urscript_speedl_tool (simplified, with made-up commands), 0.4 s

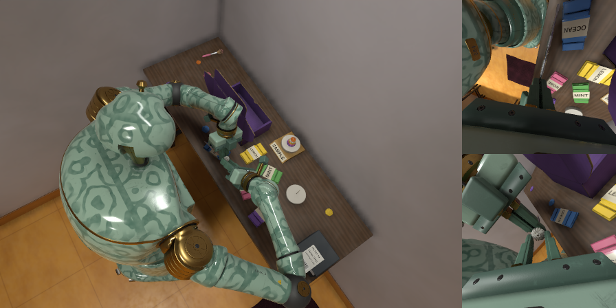R 70 1045 427, -55 48 68, 76 62 17, 23. L 57 1055 452, -2 94 -35, 83 21 52, 3. Base. Camera 1200, 7 91 40, 100 -8 0

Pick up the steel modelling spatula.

right: speedl(in_tool([0.001, 0.008, -0.001, 0.00, 0.02, -0.85]), a=5)
right: rq_move(215)
left: speedl(in_tool([0.001, -0.005, 0.001, 0.00, 0.00, 0.00]), a=5)
left: rq_move(255)
set_base([0.000, 0.000, 0.000])
